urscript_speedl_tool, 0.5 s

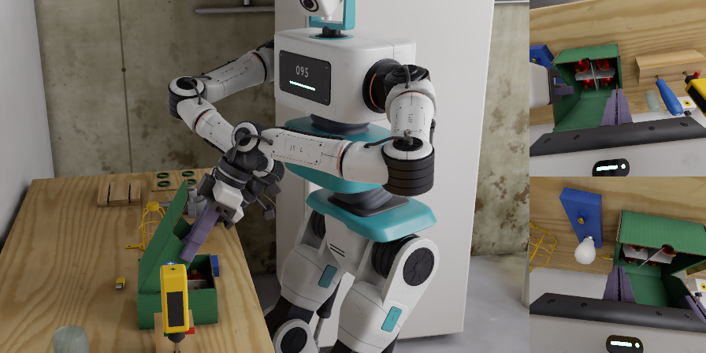R -196 642 1369, -76 64 -12, 15 -1 -99, 2. L -155 590 1232, -50 86 -9, 18 1 -98, 2. Base. Camera 744, 0 33 94, 100 1 0

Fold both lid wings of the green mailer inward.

speedl(in_tool([0.000, 0.001, -0.001, 0.00, 0.00, 0.00]), a=5) # right
rq_move(255) # right
speedl(in_tool([0.000, 0.000, 0.000, 0.00, 0.00, 0.00]), a=5) # left
rq_move(220) # left
set_base([0.000, 0.000, 0.000])
